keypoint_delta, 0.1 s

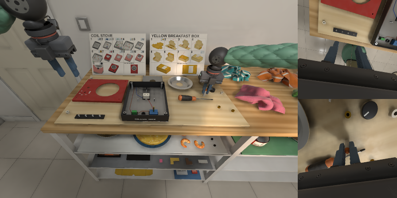R 336 430 559, 0 100 0, 98 0 -20, 12. L -292 212 388, 0 99 14, 100 0 -2, 43. Base. Camera 476, 0 66 75, 100 0 0

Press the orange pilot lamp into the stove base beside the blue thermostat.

R500487500511500498488500503 L500500500
